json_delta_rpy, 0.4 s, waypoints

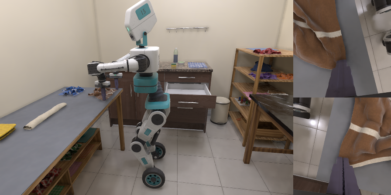R 393 -304 794, 1 0 -100, 100 6 1, 1. L 422 12 794, 1 -1 -100, -98 20 -1, 0. Base. Camera -133 1427 1351, 11 -93 -35, -99 -11 -2

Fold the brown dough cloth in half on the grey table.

{"right": {"position": {"x": -0.5, "y": -1.8, "z": 12.9}, "rotation": {"roll": -0.3, "pitch": 0.3, "yaw": -0.9}, "grip": 0.09}, "left": {"position": {"x": 0.8, "y": 4.4, "z": 12.9}, "rotation": {"roll": 0.8, "pitch": 0.2, "yaw": 1.2}, "grip": 0.09}, "base": {"forward": -0.1, "left": 0.0, "turn_left": 0.0}}
